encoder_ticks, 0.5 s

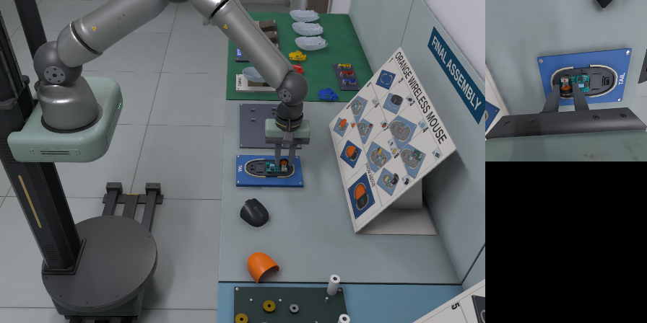R joints -7 51 -30 84 29 53 58, 626 -128 845, 0 0 -100, -100 0 0, 23. Torso joints 497. Base. Camera 494 -1045 1648, 2 75 -66, 100 0 2
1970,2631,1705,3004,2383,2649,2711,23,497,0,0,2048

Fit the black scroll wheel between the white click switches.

1972,2636,1707,3003,2385,2644,2709,18,497,0,0,2048
